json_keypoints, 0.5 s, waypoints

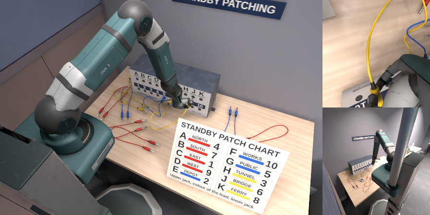R 547 -240 134, 50 -67 -54, -1 62 -78, 3, tips 20 34 106, 19 58 108, 6 45 62. Base. Camera -154 -431 963, 58 30 -76, 41 -91 -5
{"arm": {"points": [486.8, -158.8, 199.3, 547.2, -246.7, 143.1, 547.0, -232.6, 125.4], "thumb": [19.5, 33.9, 106.2], "index": [18.6, 57.6, 108.0], "middle": [6.4, 45.4, 61.5]}, "base": [0.0, 0.0, 0.000]}

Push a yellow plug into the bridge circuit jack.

{"arm": {"points": [497.7, -160.0, 204.1, 555.5, -245.0, 141.3, 554.2, -232.2, 125.9], "thumb": [19.8, 43.6, 101.9], "index": [20.5, 47.6, 101.9], "middle": [6.4, 45.5, 61.4]}, "base": [0.2, 0.0, 0.000]}
